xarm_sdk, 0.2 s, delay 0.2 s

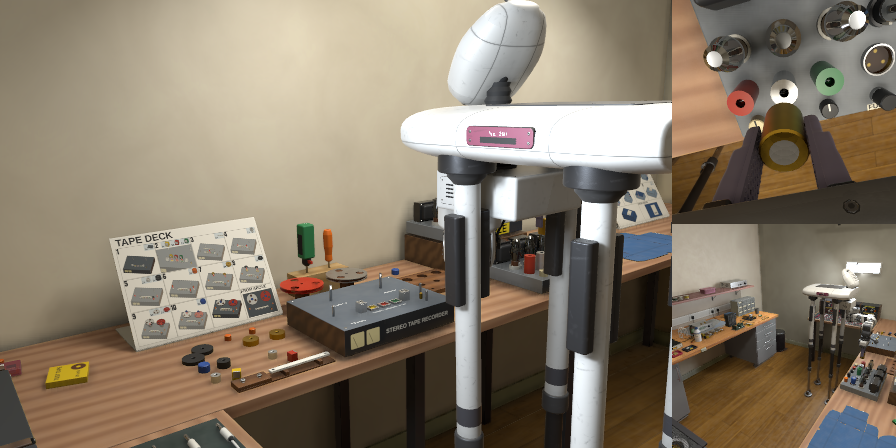R 509 -628 204, 0 0 -100, -5 -100 0, 34. Base. Camera -646 959 610, 81 -56 -21, -57 -82 -3
arm.set_servo_cartesian([508.8, -627.7, 204.2, 180.0, 0.1, -2.8])
arm.set_gripper_position(260)
base.move(0.0, 0.0, 0.0)

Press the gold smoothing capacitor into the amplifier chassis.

arm.set_servo_cartesian([509.3, -627.5, 204.5, 179.9, 0.1, -2.8])
arm.set_gripper_position(183)
base.move(0.0, -27.9, 0.0)
